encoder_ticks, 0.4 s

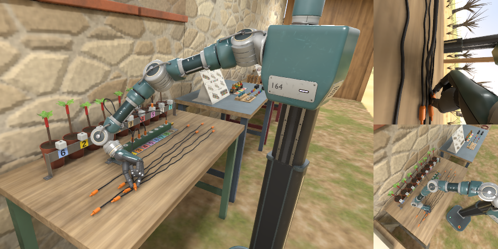R joints 51 58 -102 47 -32 85 -20, 380 -380 16, 30 58 -76, -87 49 3, 0, tips 12 35 125, 17 57 126, 6 44 71, -10 40 63, -21 39 57. Torso joints 827. Base. Camera 778 245 558, -68 -63 -37, -70 71 6
2629,2713,887,2584,1688,3014,1815,0,12,35,125,17,57,126,6,44,71,-10,40,63,-21,39,57,827,0,0,2048

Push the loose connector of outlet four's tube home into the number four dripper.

2640,2730,887,2613,1681,3011,1829,0,17,51,120,19,41,120,6,44,66,-10,41,58,-21,40,53,827,0,0,2048
